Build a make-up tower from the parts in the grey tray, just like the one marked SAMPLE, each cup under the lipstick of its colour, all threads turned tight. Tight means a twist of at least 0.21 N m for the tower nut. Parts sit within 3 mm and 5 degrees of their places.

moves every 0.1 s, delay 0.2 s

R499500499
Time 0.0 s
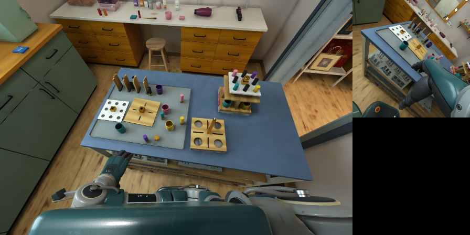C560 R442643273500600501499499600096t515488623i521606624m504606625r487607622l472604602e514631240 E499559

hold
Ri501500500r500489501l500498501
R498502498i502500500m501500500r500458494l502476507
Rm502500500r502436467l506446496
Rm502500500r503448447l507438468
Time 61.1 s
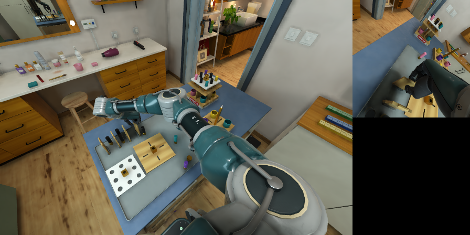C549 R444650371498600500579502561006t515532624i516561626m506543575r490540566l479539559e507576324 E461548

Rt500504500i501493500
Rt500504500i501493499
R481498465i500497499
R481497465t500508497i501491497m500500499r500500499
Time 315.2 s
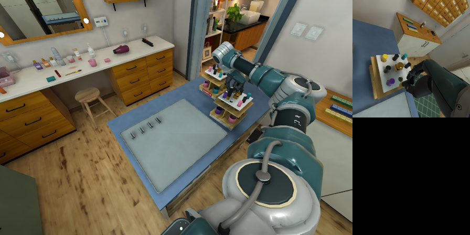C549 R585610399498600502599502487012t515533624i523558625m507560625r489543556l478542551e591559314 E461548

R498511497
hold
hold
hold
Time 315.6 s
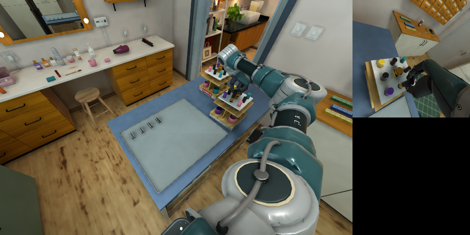C549 R587613399499600502599501486012t515533624i523558625m507560625r489543556l478542551e592560314 E461548

R494502497
R494504497
R494507497
R494508498500497500500
R494507498
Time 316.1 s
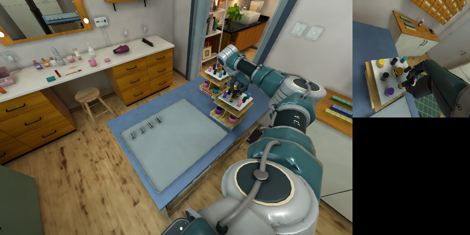C549 R587614399499600502599501486012t515533624i523558625m507560625r489543556l478542551e591560314 E461548

R493507497501497501500
R493507496
R494507496
R494508496t501517494i499494498m499489495
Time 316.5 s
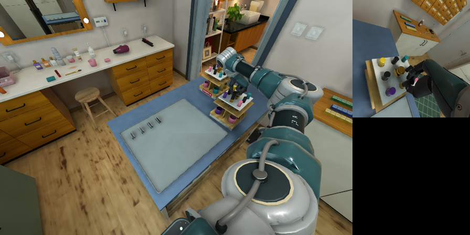C549 R587617399499600501599501486012t514533624i523558625m507560625r489543556l478542551e591561314 E461548

R493508496
R492508496
R492507496
R493507496
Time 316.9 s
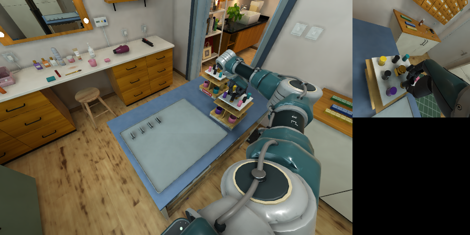C549 R587619399499600501599501486012t515533624i524558625m506560625r489543556l478542551e591561314 E461548

R493507497
R493508497
R492508496501497500500
R492508496
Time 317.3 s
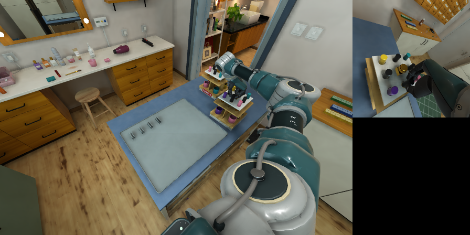C549 R587622399500600501599501486012t515533624i524558625m506560625r489543556l478542551e590562315 E461548

R492507496
R492507496
R492508496
R492508496
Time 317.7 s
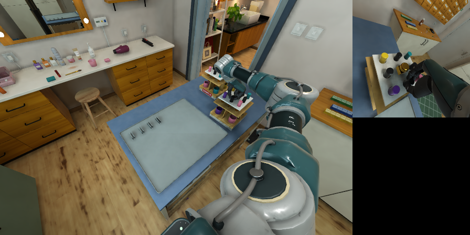C549 R587624399500600502599500486012t515533624i524558625m506560625r489543556l478542551e590563315 E461548

hold
R492501497
hold
hold
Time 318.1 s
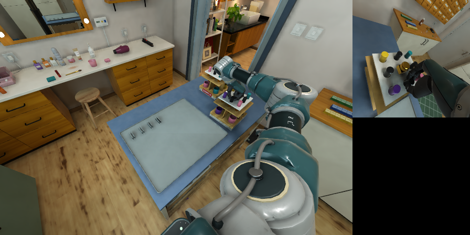C549 R586625399500600502599500486012t515533624i524558625m506560625r489543556l478542551e590563315 E461548

hold
hold
hold
Rt501510497i500496499m500493497
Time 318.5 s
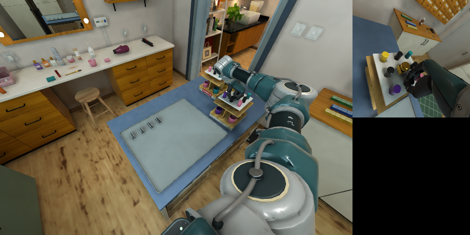C549 R586625399500600502599500486012t515533624i524558625m506560625r489543556l478542551e590563315 E461548

R493501497t500502500i500499500m500499500
R493500497500496501500t500499500i500501500m500501500
Rt500499500i499502500m500502500
R492501496501497501500t500499500i500502500m500502500
R492502496t500498500i500503500m500502500
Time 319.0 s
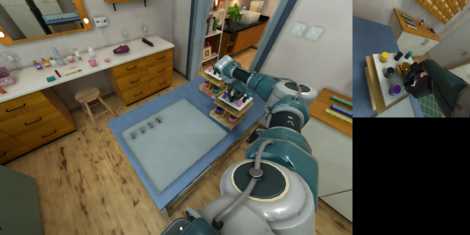C549 R587624399500600501599500487015t515531624i524559625m506562626r489543556l478542551e590563315 E461548

Rt500493500i500508500m500508500r500499502l500499502
Ri500508500m500507500r500498504l501498503
Rr500498507l501498506
R492502496i500503500l500499503
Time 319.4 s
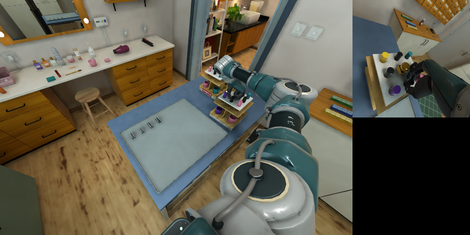C549 R587624399500600501599500486024t515527624i524565625m506567626r490542557l478541552e590563315 E461548

R491502496l500500502
Rr500500502l500500502
R492502496r500500502
hold
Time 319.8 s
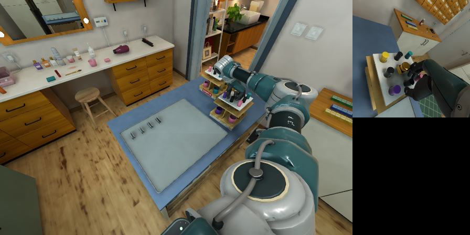C549 R586624399500600501599500486032t515524624i524570625m506570626r490541564l478540557e590563315 E461548

Rr500500502l501500501
R492497496l501500501
R492489497500496501500
R494480497500494501500
R496474498501491501500
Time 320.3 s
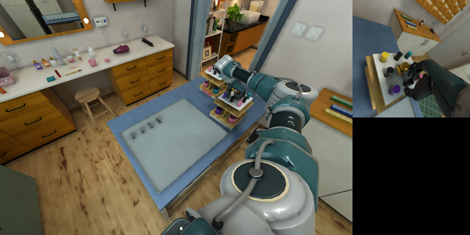C549 R586622399500600501599500487032t515523624i524570625m506570626r490541566l479540559e590562315 E461548

R498475498501487500500t500498500i500502500m500502499
R500483499501483500500
R502491500501481501500i500502500m500502500
R504494500501481501500
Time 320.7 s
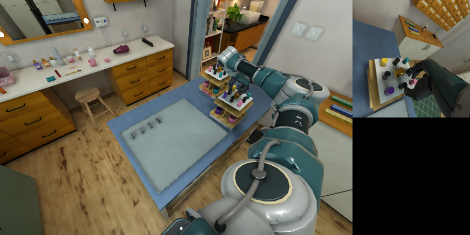C549 R587612400501600501600499502034t515522624i524571625m506571625r490541566l479540559e594558312 E461548

R506495500501482500500
R506495501501482500500
R507496501500482500500
R506497501500482501500
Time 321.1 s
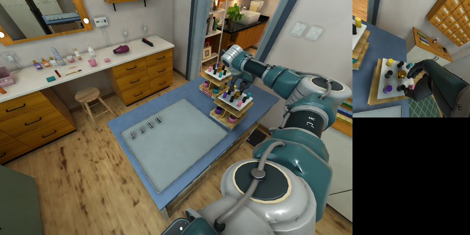C549 R588609401500600501595499532036t515522624i524572625m506573625r490541566l479540559e599554307 E461548

R506497500501482501500
R506497500501481500500
R506497501501481500500
R506497501501482500500
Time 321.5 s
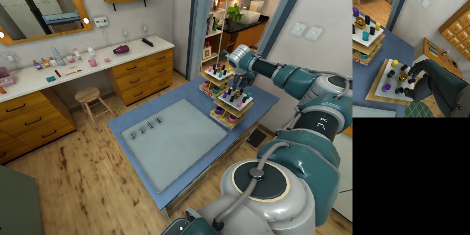C549 R590608402500600501585499553036t515522624i524572625m506573625r490541566l479540559e603550302 E461548

R506497501501482500500
R505498501501481500500
R505498501501481501500
R505498501501481501500
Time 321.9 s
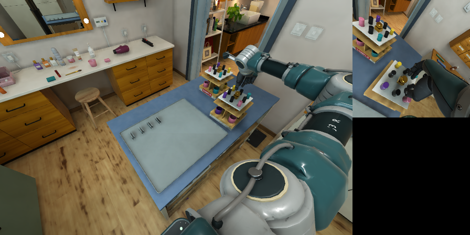C549 R591607404500600501568499573036t515522624i524572625m506573625r490541566l479540559e606547298 E461548

R505498501501482500500
R506499501501482500500
R505500501501481500500
R505501501501481500500
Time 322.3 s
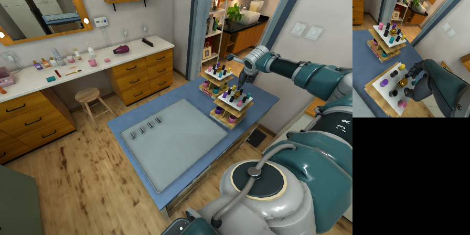C549 R593607405500600501546500589036t515522624i524572625m506573625r490541566l479540559e608544295 E461548

R504501500500481500500
R505503500500481500500
R504507500501482500500
R504513500501484500500
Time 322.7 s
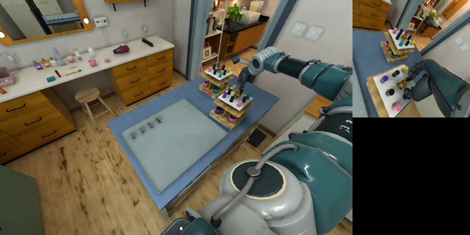C549 R594607406500600500521500598036t515522624i524572625m506573625r490541566l479540559e609543294 E461548

R503517500501489500500
R502518499
R501513498
R501506497
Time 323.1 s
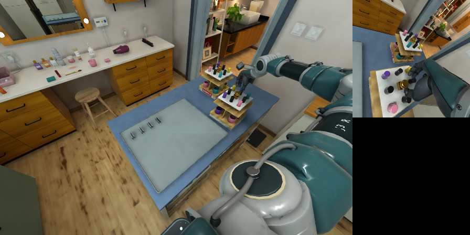C549 R595614407499600501506500600036t515522624i524572625m506573625r490541566l479540559e608544295 E461548

hold
hold
hold
hold
hold
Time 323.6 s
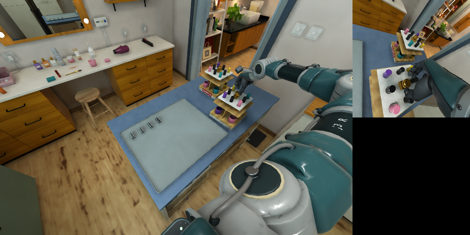C549 R596615407499600501506499600036t515522624i524572625m506573625r490541566l479540559e608544295 E461548

R502499498
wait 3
R502506499501499500500
R503512500501498501500
R502515499
R501513498
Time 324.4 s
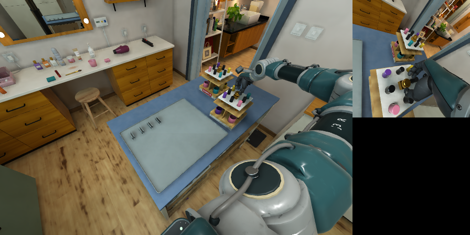C549 R596618408498600501505499600036t515522624i524572625m506573625r490541566l479540559e607545296 E461548

R501508498
hold
hold
Rt500503500i500498500m500497500
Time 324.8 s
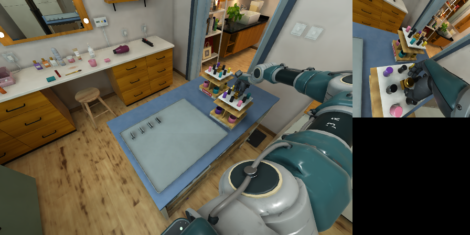C549 R596621408498600501505499600036t515522624i524572625m506573625r490541566l479540559e607546297 E461548

Rt500508500i500492500m500491500
Rt500512500i500488500m500488500
Rt501504499i500498499m500498499
Rt502515496i499497498m500496497r500500498l500500499
R501500498t503528489i498491496m499489493r500500497l500500497
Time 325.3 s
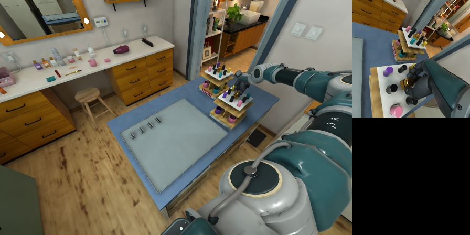C549 R596621408498600501505499600024t515526625i524565625m506566626r490541566l479540559e607546297 E461548

Rt504534485i498486495m499485493
Rr500500497
Rt504534485i498484495m500483493r500500497l501501498
Rl501501498
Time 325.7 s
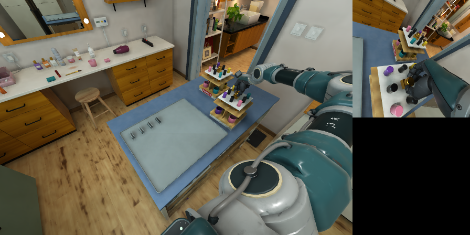C549 R596621408498600501504499600020t515530623i524564624m505565624r490541563l478540556e607546297 E461548

Rr500500497l501501498
R501499499501500500500t503534485i497485495l500500498
R501499499501505500500r500501497l500500498
R501499498501509499500
R502499498501512499500r500501497l500501498
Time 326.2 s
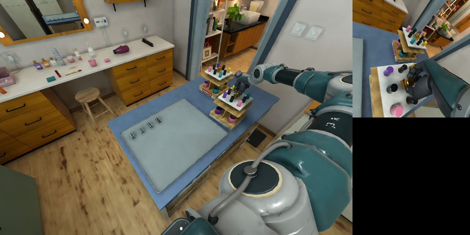C549 R596621408498600501507499600020t515529624i523563624m506565624r490541559l479541553e606546297 E461548

R502499498500514499500
R503499498500514499500
R503499498501513499500t508534485i498486495r500501499
R503499498501511500500
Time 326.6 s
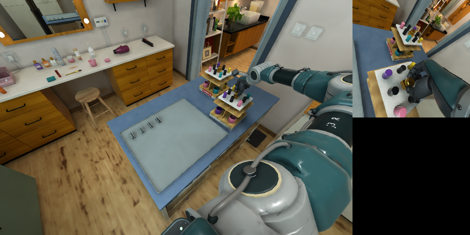C549 R596621408498600500525500597020t511529623i523563624m506566625r490542556l478541551e607546297 E461548

R502498498501510500500
R502498498501510499500t511534485i497487495m499481492
R502498498501510499500
R502498498500508499500
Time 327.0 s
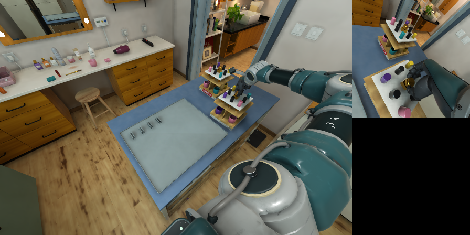C549 R596621407498600501538500593019t509530623i524562624m506566625r490542556l478542551e606546298 E461548

R502498498500505499500t513534485r500501500
R502498498501503500500
R502498497501503500500
R503498497501503499500
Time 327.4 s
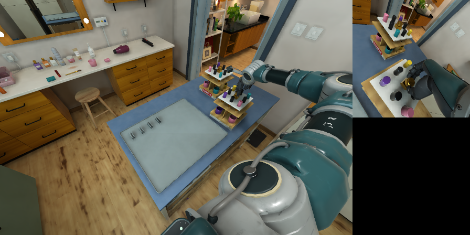C549 R596621407498600501547500589019t510530623i524562624m506566625r490543556l478542551e606547298 E461548

R502498498501503499500
R502498498501503500500t513534485i497486495
R502498498501504500500
hold
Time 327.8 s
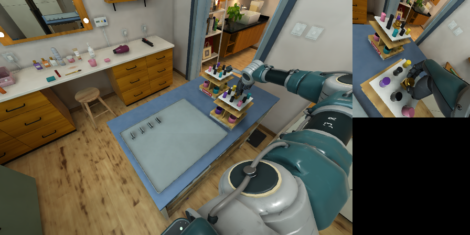C549 R596621407499600501549500587019t511530623i524563624m506566625r490543556l478542551e606547299 E461548

R502498498500503499500t513534484m499481491
R502498498500504499500
R502498498501504500500
R502498498501503500500
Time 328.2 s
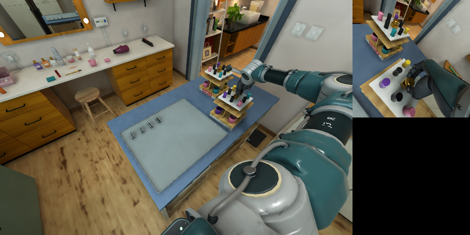C549 R595621407499600501553500585019t512530623i525563624m506566625r490543556l478542551e605548299 E461548

R502498498501503500500
R501499497501500500500
Rt512534484i496484494
hold
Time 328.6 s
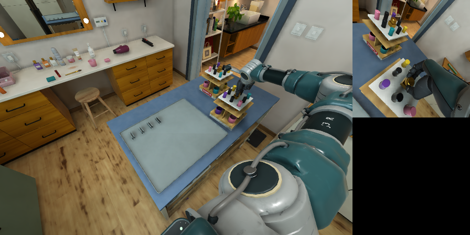C549 R595621407498600501556501583019t513531623i525563625m505566625r490543556l478542551e605548299 E461548

hold
hold
R502499497501498499500t510529488i497486495m500484493
R502499497501496499500t504513496i499494498m500493497
R502499497501496500500t499500500i500501500m501500500
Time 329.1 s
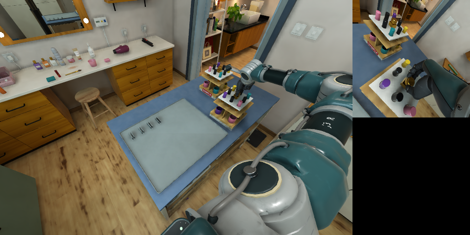C549 R595621407498600501554500584019t514531623i524564625m505566625r490543556l478542551e605547299 E461548

Rt499499500i500501500m500501500
R502499498t500498500i499501500m500501500
R501499498500501499500t500498500i499501500m500501500
R501499498500502499500t500495500i500504500m500504500
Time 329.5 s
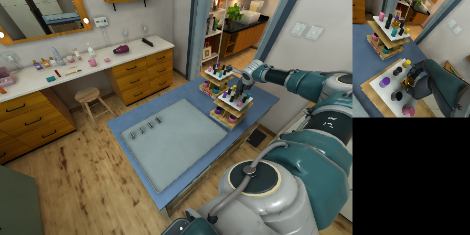C549 R595621407498600501550500586023t514529624i525566625m505568625r490543556l478542551e605547299 E461548

R501498498501503500500t501494501i500506500m501506500r500500503l501498503
R501492499501503500500i499506500r500498506l501498505
R501484499i499502500m501500500r500499504l500499504
R500472496i500499500m501498500r500498506l500499502
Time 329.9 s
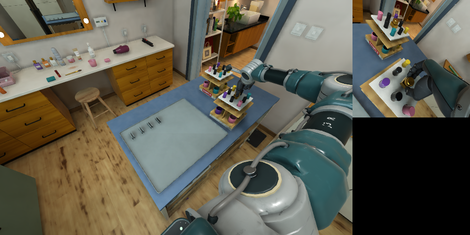C549 R595621407498600501553501585034t514524624i524571625m505573625r490543558l479540553e605548299 E461548

R499465490500500500500t500497500i500501500m501501500r500498504l500500502
R493465477t500491500i500508500m501508500
R487472464t500486500i500514500m500513500r500500502l500500502
R484478456501500500500t501483500i500517500m500516500l500500502
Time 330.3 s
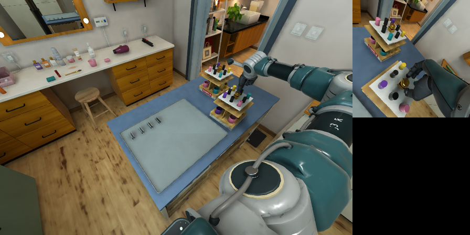C549 R593608403498600500555502584041t514519625i524575625m506575626r490540565l478539557e608543294 E461548

R483483454t501482500i500517500m500517500
R484487458t500482500i500517500m500518500l501500502
R486490464t500484498m500516499e498509508
R490493473i500507499e496514515
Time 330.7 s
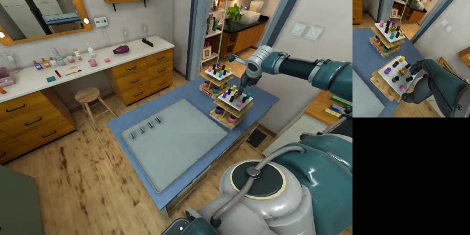C549 R587601388498600500555501584078t515501625i524594626m506593626r490540566l478539559e613534282 E461548

R494495482i500504499m500505500
R498497490
hold
hold
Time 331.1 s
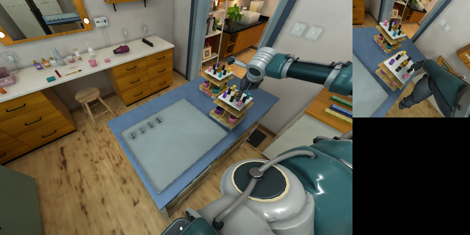C549 R582598378497600500555501584096t515488623i524606624m507607625r490540566l479539560e615532277 E461548

hold
hold
hold
hold
